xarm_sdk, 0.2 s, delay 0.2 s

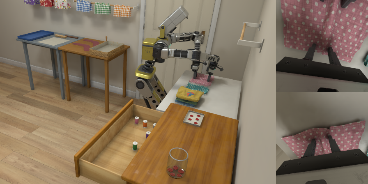R 502 59 775, -9 1 -100, -15 -99 0, 42. L 376 76 775, 9 -2 -100, -14 -99 0, 41. Base. Camera 334 -2033 1644, -21 86 -46, 96 26 5
right.set_servo_cartesian([501.5, 59.3, 774.7, 179.8, 4.9, -8.5])
right.set_gripper_position(324)
left.set_servo_cartesian([375.8, 76.3, 774.7, 179.8, -5.2, -8.2])
left.set_gripper_position(318)
base.move(0.0, 0.0, 0.0)

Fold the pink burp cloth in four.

right.set_servo_cartesian([501.7, 62.6, 771.2, 180.2, 5.5, -8.5])
right.set_gripper_position(231)
left.set_servo_cartesian([376.6, 80.4, 770.7, 179.9, -5.1, -8.2])
left.set_gripper_position(226)
base.move(0.2, 0.0, 0.0)
